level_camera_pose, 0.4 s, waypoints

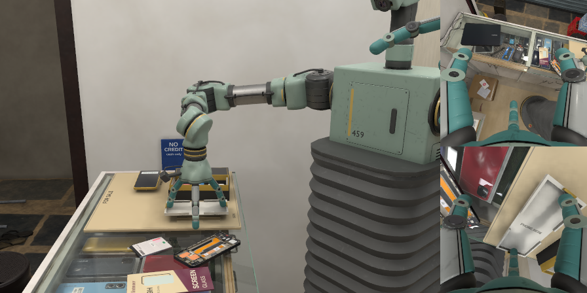R -66 507 1090, 0 100 0, -3 0 100, 142, tips 0 -82 147, 74 43 145, -73 43 145. L 277 81 600, -75 65 -16, -53 -43 73, 142, tips 0 82 147, 71 -41 147, -71 -41 147. Base. Camera 552, 0 29 96, 100 0 0
R483627523500600500497500600142t500500500i500500500m500500500 L569520400425565484447457573142t500500500i500500500m500500500 B500500500

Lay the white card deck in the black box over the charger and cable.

R483616539499600496500504600142t500501500i505501498m495501498
